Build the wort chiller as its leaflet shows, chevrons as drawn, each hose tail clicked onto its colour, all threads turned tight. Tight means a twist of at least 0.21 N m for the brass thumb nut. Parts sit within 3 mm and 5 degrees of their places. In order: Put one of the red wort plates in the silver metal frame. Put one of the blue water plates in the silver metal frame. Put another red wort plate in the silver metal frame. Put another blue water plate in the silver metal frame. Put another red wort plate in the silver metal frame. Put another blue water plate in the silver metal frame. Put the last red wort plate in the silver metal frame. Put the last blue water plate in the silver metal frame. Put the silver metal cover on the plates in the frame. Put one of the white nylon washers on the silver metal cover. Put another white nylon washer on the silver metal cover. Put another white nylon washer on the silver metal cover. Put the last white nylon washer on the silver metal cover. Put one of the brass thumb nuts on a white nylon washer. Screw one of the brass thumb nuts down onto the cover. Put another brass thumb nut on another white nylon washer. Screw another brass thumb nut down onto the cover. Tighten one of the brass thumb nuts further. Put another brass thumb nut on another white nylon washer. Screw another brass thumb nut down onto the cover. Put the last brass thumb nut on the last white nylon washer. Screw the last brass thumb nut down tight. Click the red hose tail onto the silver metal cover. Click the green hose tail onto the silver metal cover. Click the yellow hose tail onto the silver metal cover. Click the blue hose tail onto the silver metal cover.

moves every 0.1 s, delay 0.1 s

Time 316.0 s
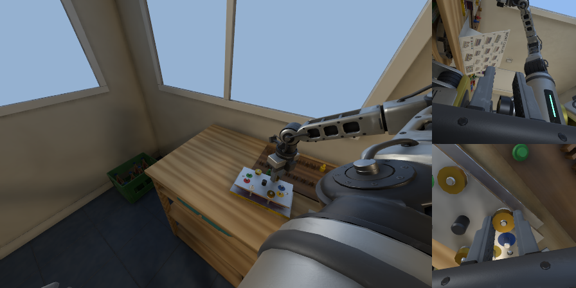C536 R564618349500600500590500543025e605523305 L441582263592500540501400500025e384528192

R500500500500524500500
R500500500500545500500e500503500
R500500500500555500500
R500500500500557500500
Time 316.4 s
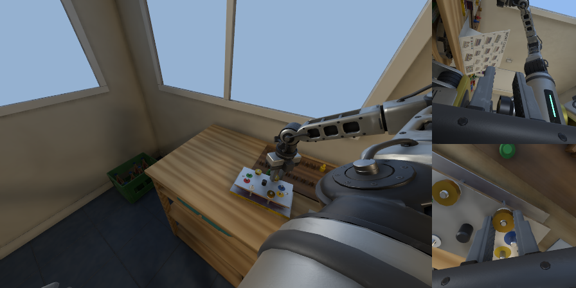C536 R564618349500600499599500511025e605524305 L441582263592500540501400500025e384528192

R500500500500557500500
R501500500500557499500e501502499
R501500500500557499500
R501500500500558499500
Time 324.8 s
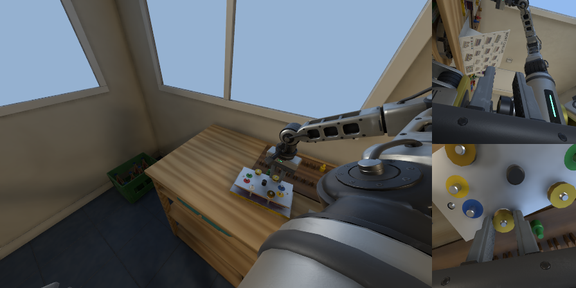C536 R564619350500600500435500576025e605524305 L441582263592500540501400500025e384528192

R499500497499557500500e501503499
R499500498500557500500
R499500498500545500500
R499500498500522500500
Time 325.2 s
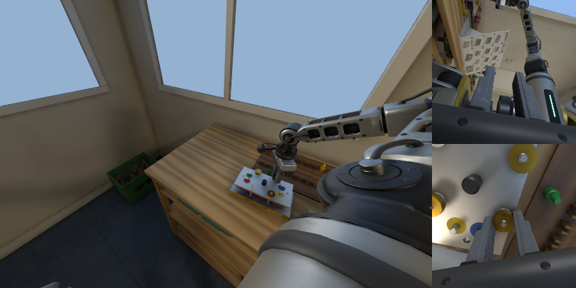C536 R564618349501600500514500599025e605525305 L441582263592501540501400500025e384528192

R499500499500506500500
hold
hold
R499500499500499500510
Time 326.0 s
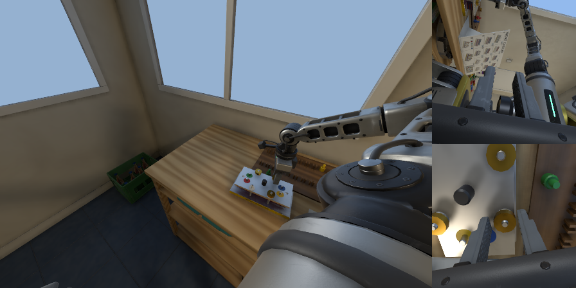C536 R564618349501600500533500594035e605525305 L441582263592500540501400500025e384528192

R500500500500463500500
R500500500499446500500
R500500500499440500500e501501499
R500500500500439501500
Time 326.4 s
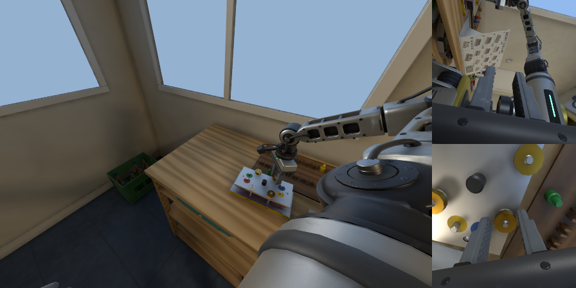C536 R564618349501600500487500599035e605524305 L441582263592500540501400500025e384528192

R500499500500439501500
R500499500500439500500
R500500500500439500500
R500501500500439500500e501501499
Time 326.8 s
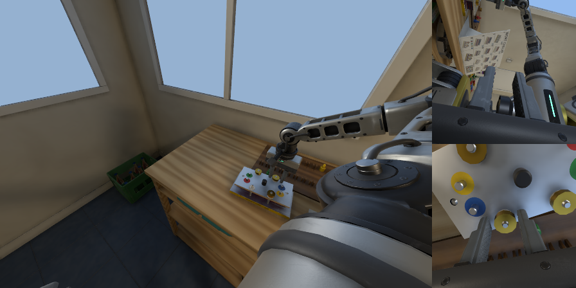C536 R564618349500600500414500552035e605524305 L441581263592500540501400500025e384528192

R500500500500439500500
R499500500500439500500
R500500500500439500500
R500500500499439500500
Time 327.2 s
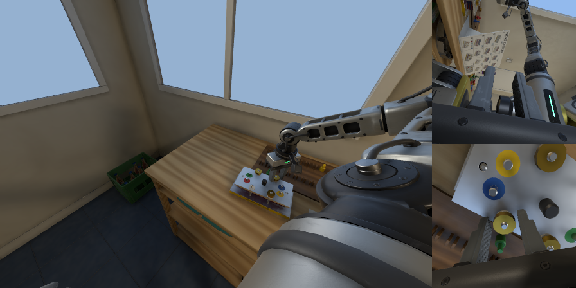C536 R564618349501600500406500465035e605524305 L441581263592500540501400500025e384528192

R500499500499439500500e502502498
R500500500500439501500
R500500500500439501500
R500500500500440500500
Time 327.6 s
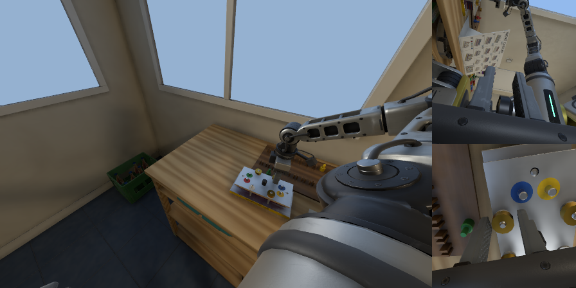C536 R564618349500600500470500405035e605524305 L441581263592500540501400500025e384528192

R500500500500440500500
R500500500500439500500
R500500500500439500500e501501499
R500500500499439500500
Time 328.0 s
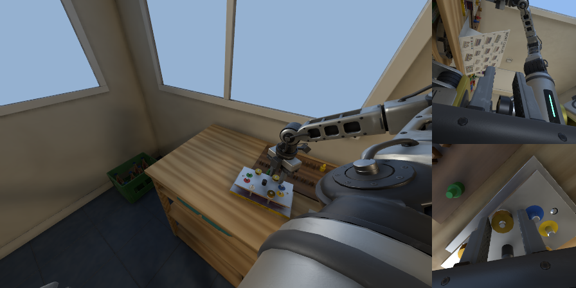C536 R564618349500600500555500417035e605523305 L441581263592500540501400500025e384528192

R500500500499439500500
R500500500500439500500
R500499500500439500500
R500500500500450500500e501502499
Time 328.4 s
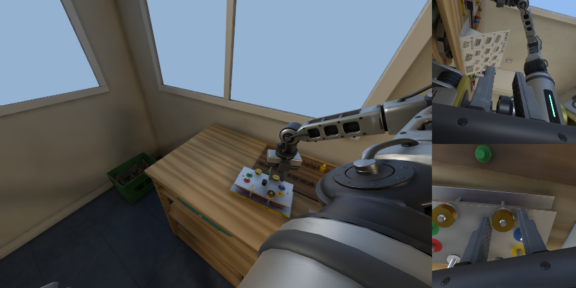C536 R564618349500600500600500492035e605523305 L441581263592500540501400500025e384528192

R500500500500469500500
R500500500500485500465
R500500500500494500500
hold
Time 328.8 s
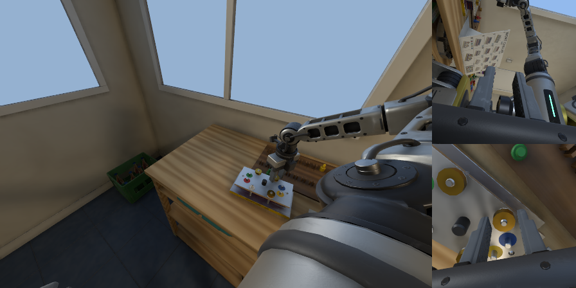C536 R564618349500600500591500542027e605523305 L441581263592500540501400500025e384528192

hold
R499500500500513500500
R499500500500537500500
R500500500500553500500
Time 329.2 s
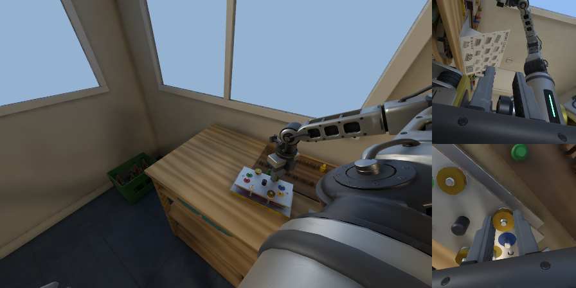C536 R564618349501600500593500537025e605523305 L441581263592500540501400500025e384528192

R500500500500558500500
R500500500500559500500e501502499
R501500500500559500500
R501500500500559500500
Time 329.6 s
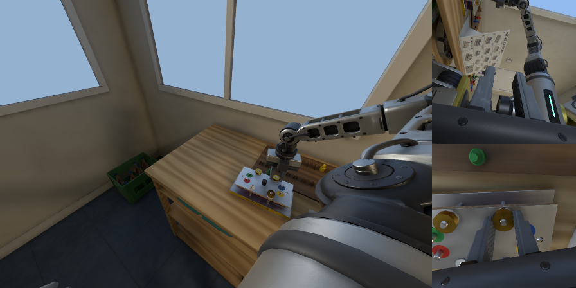C536 R563618349500600500590500457025e605523305 L441581263592500540501400500025e384528192

R501500500500559500500
R502500500500559499500
R502500499500560499500e501502499
R502500499500560499500
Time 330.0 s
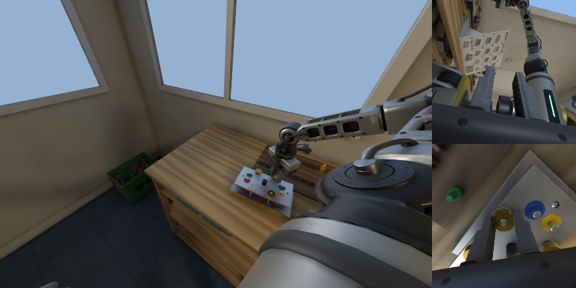C536 R563618349500600499526500403025e605523305 L441581263592500540501400500025e384528192

R502500498500559499500
R502500498500559499500
R502500498500559499500
R502500497500559499500e502501497
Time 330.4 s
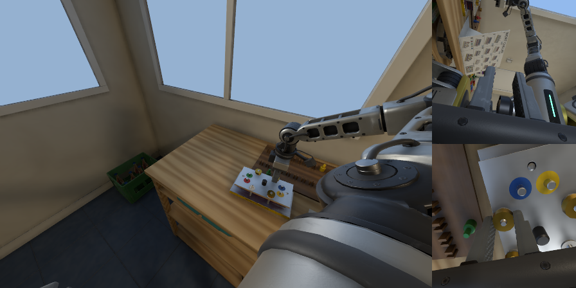C536 R563618350500600500443500418025e605524305 L441582263592500540501400500025e384528192

R502500497500559499500
R501500496499559499500
R501500496499560499500
R501500496499560500500
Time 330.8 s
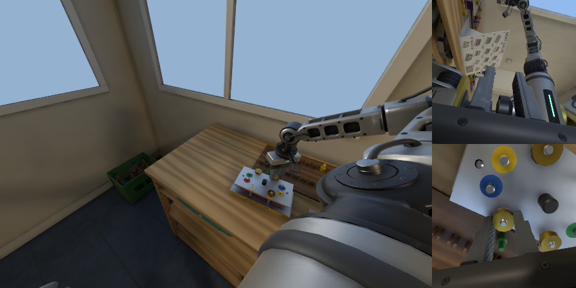C536 R563618350500600501400500491025e605524305 L441581263592501540501400500025e384528192

R500500496499560500500
R500500496499560500500e502503498
R499500497499560500500
R499500497499560500500
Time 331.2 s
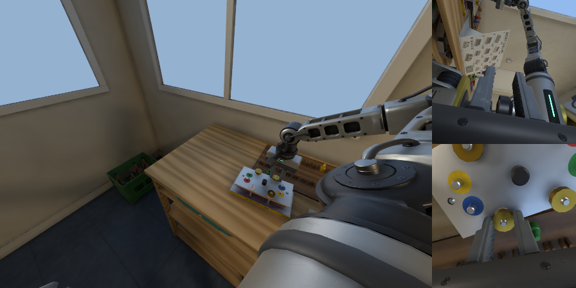C536 R564618350500600501429500570025e605524305 L441581263592500540501400500025e384528192

R499500497499561500500
R499500497499548500500
R499500498500525500500
hold
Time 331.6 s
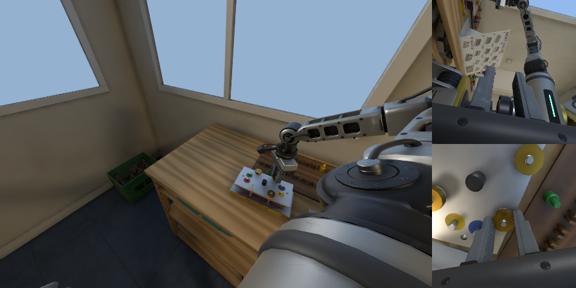C536 R564618349501600500500500600025e605524305 L441581263592500540501400500025e384528192

hold
hold
R499500498499519501500
R499500498499533501500
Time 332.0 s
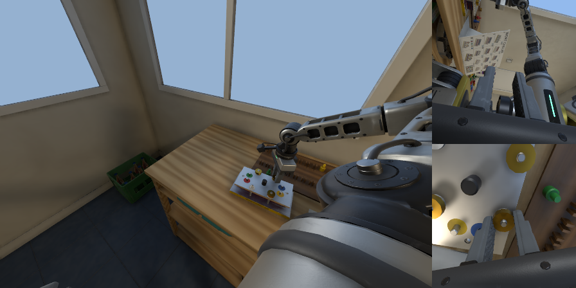C536 R564618349501600500506500600025e605524305 L441581263592500540501400500025e384528192

R500500499500526500500
hold
hold
hold
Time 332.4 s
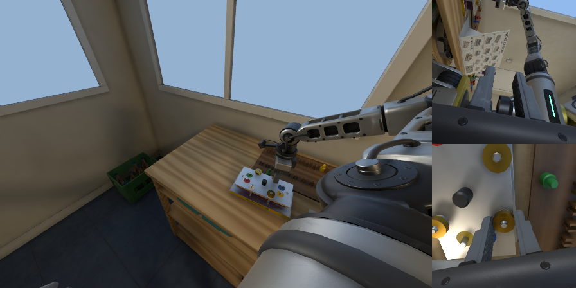C536 R564618349500600500537500593027e605524305 L441581263592500540501400500025e384528192

R500500498499501500511
hold
hold
hold
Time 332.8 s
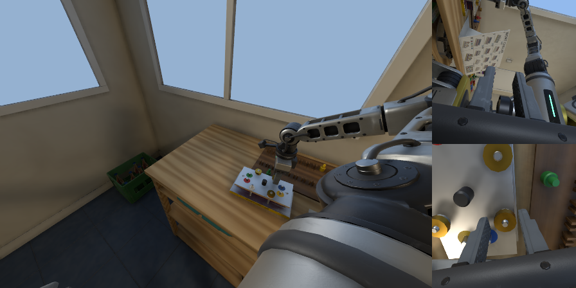C536 R564618349500600499538500593038e605524305 L441581263592500540501400500025e384528192

R500497500
R501491500500499500500
R508485502501491501506e506496488
R519481504501476503500e509493481
R528485505500464505500e508492481
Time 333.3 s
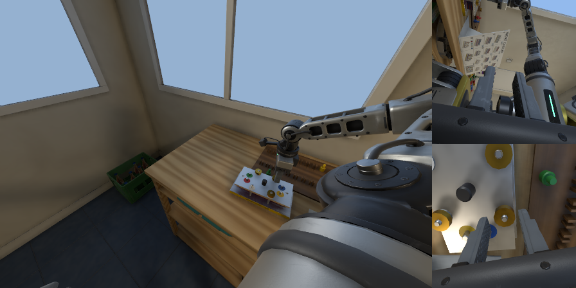C536 R565615349500600500533500594040e606523303 L441581263592500540501400500025e384528192

R533493505500459505500e507495483
R534499505500457505500
R536502505498455505500
R537504505497454505500
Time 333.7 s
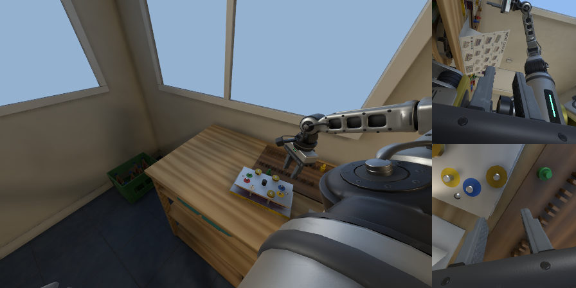C536 R578611351493600498477500597044e609521296 L441582263592500540501400500025e384528192

R539505504497452505500
R540506504496450505500e498512509
R542506504495449503500e496514514
R542507505495449502500e494513516
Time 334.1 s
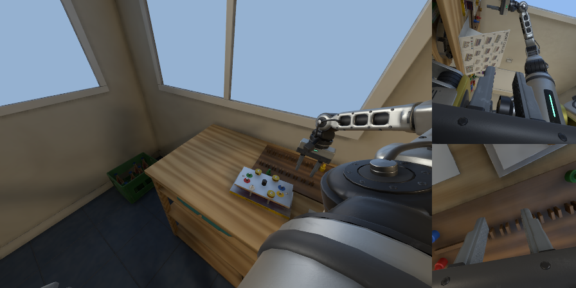C536 R595613353490599486420500559044e609524298 L441582263592500540501400500025e384528192

R543507504494450501500e492510517
R544507505494450500500e491509518
R545506506494450499500e492509515
R545506506494449498500
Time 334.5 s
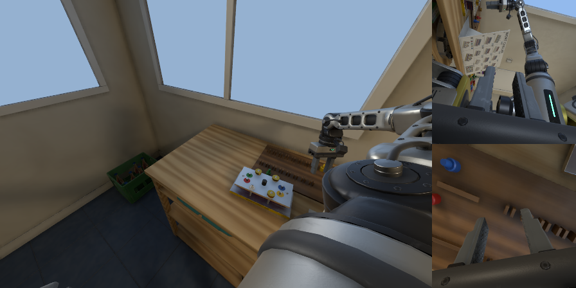C536 R613616355503597475401500490044e606529305 L441581263592500540501400500025e384528192

R545506507495449497500
R546507508495449496500
R545507509496450495500
R544506511497450494500
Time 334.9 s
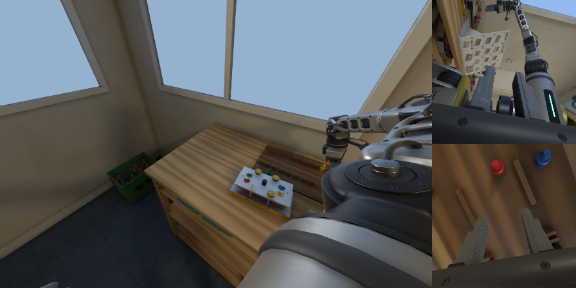C536 R633618358525594477434500425044e603531309 L441581263592500540501400500025e384528192

R544505511499450494500
R542506511500450494500e507498490
R538505510500455495500e507502490
R531505510501462495500e506505491
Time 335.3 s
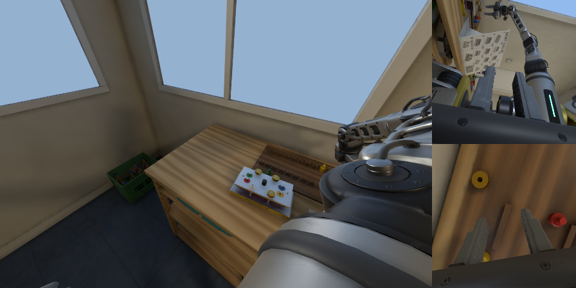C536 R651621362542591500502500400044e604531307 L441581263592500540501400500025e384528192

R522503507501473497500
R513502504501483498500
R506501502501492499500
hold
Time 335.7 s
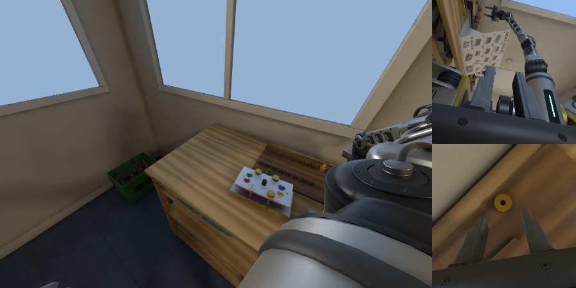C536 R661622365543588519543499410044e606533304 L441581263592500540501400500025e384528192

hold
hold
Re497497505
Re495495509
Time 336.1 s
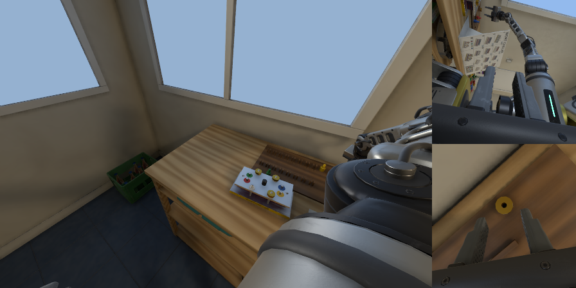C536 R662623365542588521544500410044e606533304 L441581263592500540501400500025e384528192

Re494494508
Re494495508
Re494495507
Re495497507
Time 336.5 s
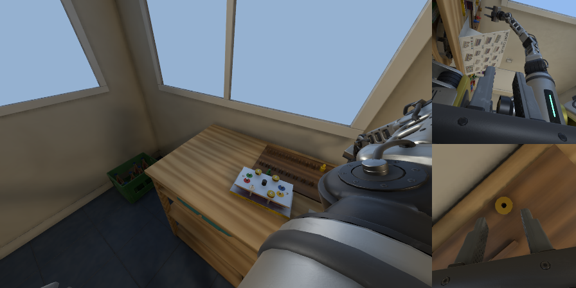C536 R662623365542588521544500410044e604531308 L441582263592500540501400500025e384528192

Re495497506
Re494497508
hold
Re495498506
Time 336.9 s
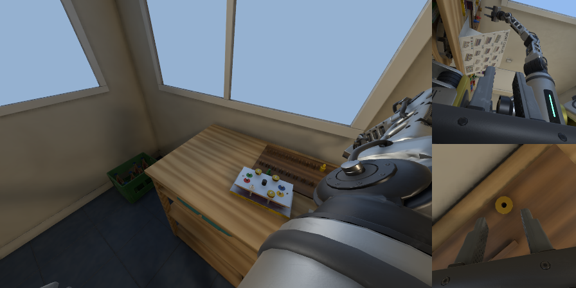C536 R662623365542588521544500410044e602530311 L441582263592500540501400500025e384528192

hold
R500500500e495498505
Re494498507
hold
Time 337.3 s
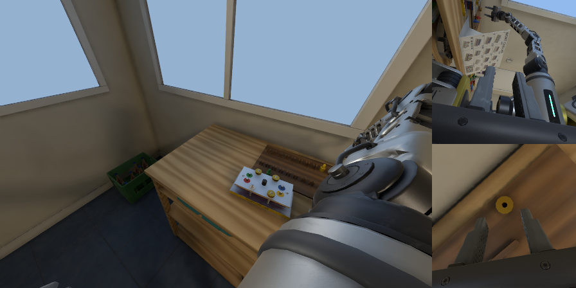C536 R662623365542588521544500410044e600529313 L441581263592500540501400500025e384528192

Re496499504
hold
Re495499505
hold
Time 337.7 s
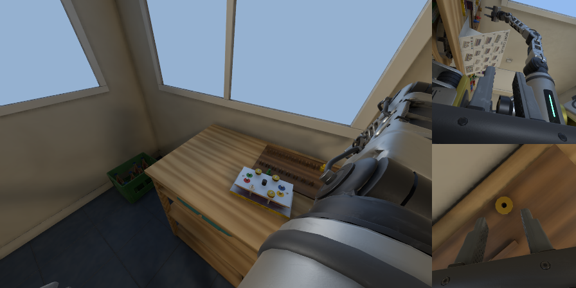C536 R662623365542588521544500410044e599528315 L441581263592500540501400500025e384528192

Re494500507
hold
Re495500505
hold
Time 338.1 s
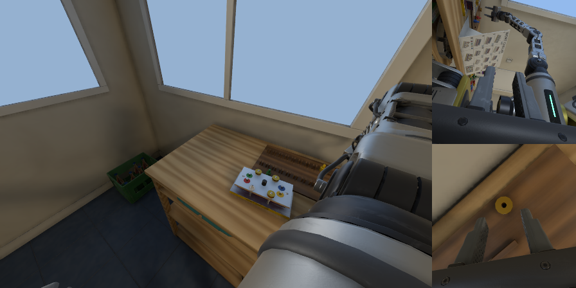C536 R662623365542588521544500410044e596529317 L441582263592500540501400500025e384528192

Re496501505
R500500500500500500494
R502503500
R504506501
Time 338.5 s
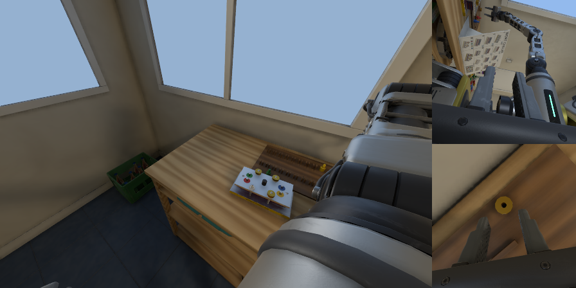C536 R662623365543588521544500410038e595529319 L441582263592500540501400500025e384528192

R507513502500501501500
R509518505
R509520504500500500500
R508516503
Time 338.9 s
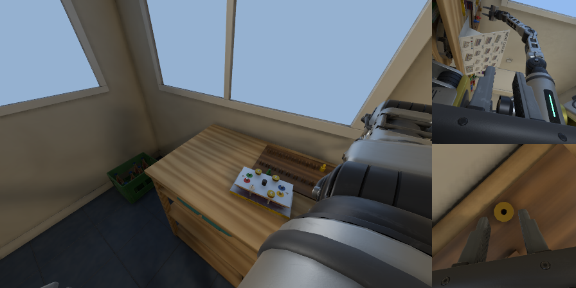C536 R665629367542589520544500410038e597537317 L441582263592500540501400500025e384528192

R505510502
R503505501
hold
hold
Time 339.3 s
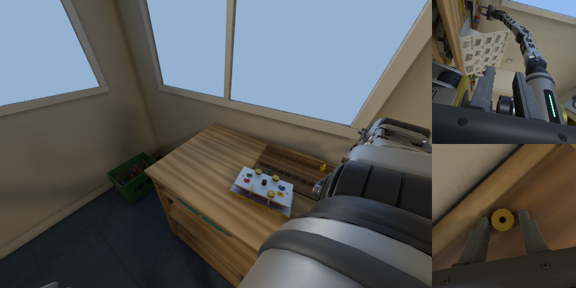C536 R667633367542588520544500410038e598546315 L441582263592500540501400500025e384528192

R500500500500500500462
hold
hold
hold
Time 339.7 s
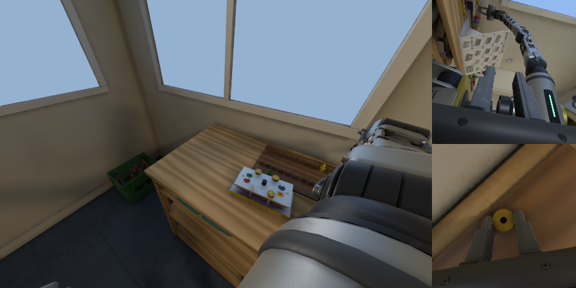C536 R667633367542588520544500410027e598547315 L441582263592500540501400500025e384528192

hold
R500495500
R499488500
R498475500500502500500
R495465499500505500500
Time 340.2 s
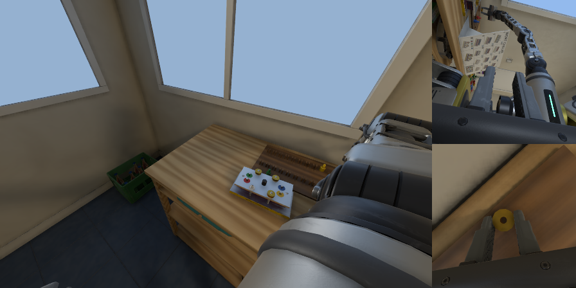C536 R667629367542588520544500410027e598544316 L441582263592500540501400500025e384528192

R487468495500514500500
R477481491500523500500
R470490490500528500500
R464492489499534500500
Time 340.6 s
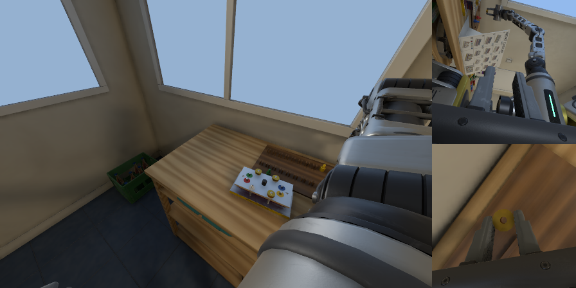C536 R660618365546588510521500402027e593527321 L441582263592500540501400500025e384528192

R454492485499543501500e464485523
R447493482500549500500e464489522
R443493482500551500500e474490513
R442493483500551501500e484491506
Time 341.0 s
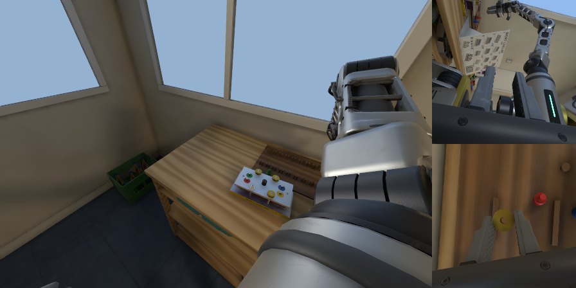C536 R640615358543588480458500409027e579520330 L441582263592500540501400500025e384528192

R442492483500551501500e487492504
R441492484500551500500
R440492486500552500500
R439492487500552501500
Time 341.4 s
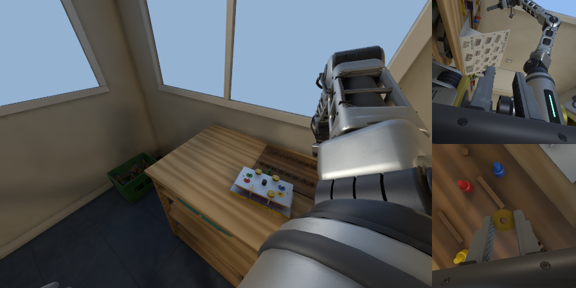C536 R615612351519588457408501461027e572516333 L441582263592500540501400500025e384528192

R439492488500551501500e490483498
R440492489500551501500e489480497
R440492491501551501500e490476494
R441493492501551501500e491474491
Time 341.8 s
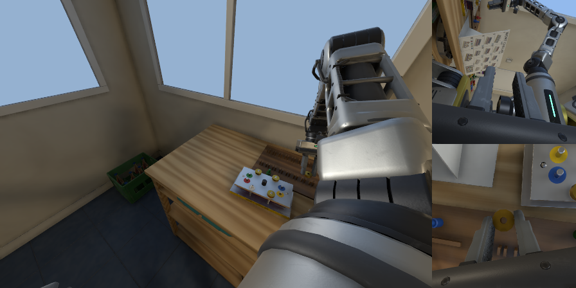C536 R589609346485588455406501534027e567509333 L441582263592500540501400500025e384528192

R444494493500549501500e491474490
R446496495500548501500e492474488
R448497496500547500500e494475487
R450498495500546500500e499475483
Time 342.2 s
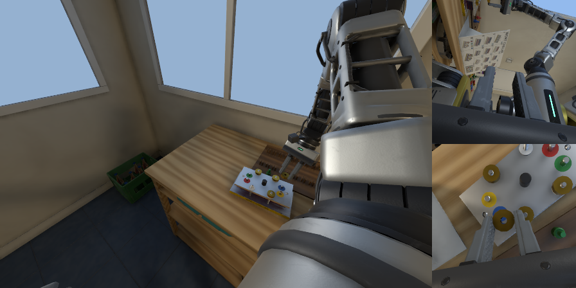C536 R565607343459588477452500588027e563498329 L441582263592500540501400500025e384528192

R450498495501546500500e512476477
R454498495501543501500
R460498496500538501500
R470499496499529500500
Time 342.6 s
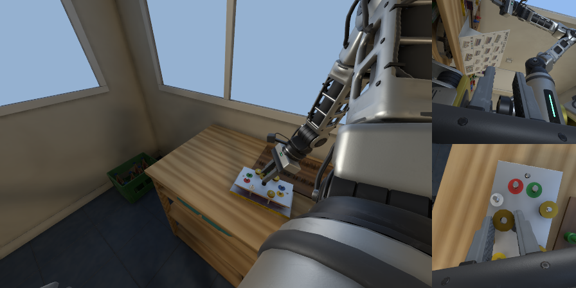C536 R545606341453588508516500599027e566488320 L441581263592500540501400500025e384528192

R480500497499519500500
R490500498500510500500
R496500499
hold
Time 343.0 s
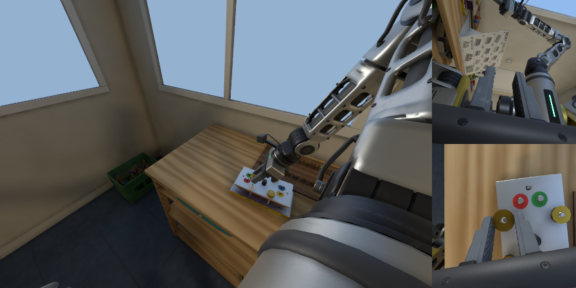C536 R537606340457588519541500591027e579490313 L441581263592500540501400500025e384528192

hold
hold
R501502500
R502506499
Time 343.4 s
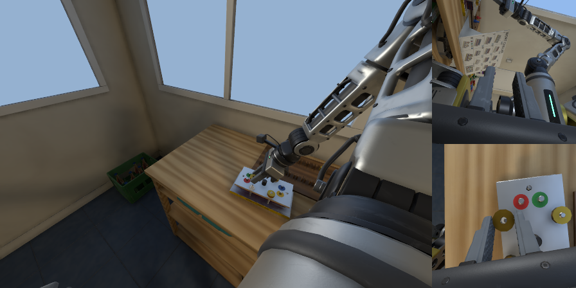C536 R537606340457588519540500592027e580490313 L441581263592500540501400500025e384528192

R502510499
R501513500
R500513500
R500511500
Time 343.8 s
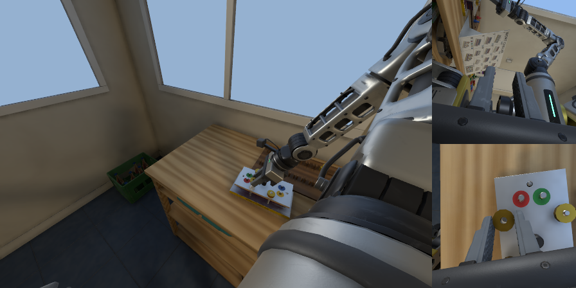C536 R537611340457588519540500592027e586496312 L441581263592500540501400500025e384528192

R500509500
R500508500
R500508500
R500508500
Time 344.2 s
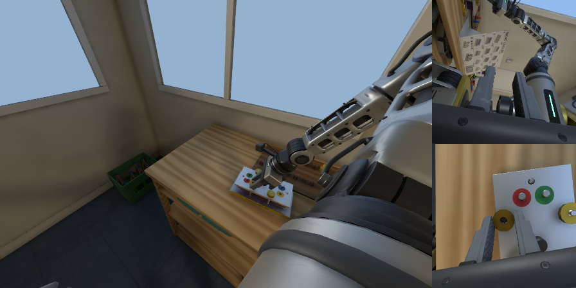C536 R537614340457588519540500592027e593503311 L441581263592500540501400500025e384528192

R500505500
R501503500
R501502500
hold
